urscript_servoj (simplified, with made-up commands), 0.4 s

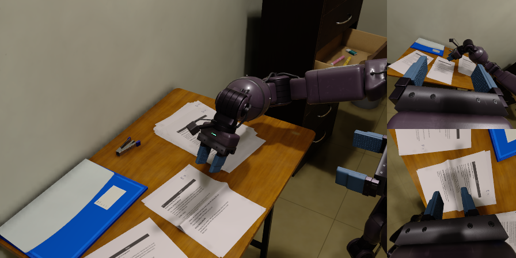R joints 94 54 -32 94 -118 85 16, 851 -152 924, 43 27 -86, 53 -85 0, 40. L joints 77 72 -4 138 58 -50 -133, 648 137 1148, 69 -72 -7, -71 -69 15, 94. Torso joints 70. Camera 1065 647 1674, -17 -78 -61, -97 23 -2
right: servoj([1.6468, 0.9379, -0.5560, 1.6331, -2.0540, 1.4907, 0.2841])
right: rq_move(147)
left: servoj([1.3474, 1.2554, -0.0621, 2.4143, 1.0139, -0.8678, -2.3216])
left: rq_move(0)
set_torso([0.070])

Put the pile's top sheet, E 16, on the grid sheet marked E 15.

halt
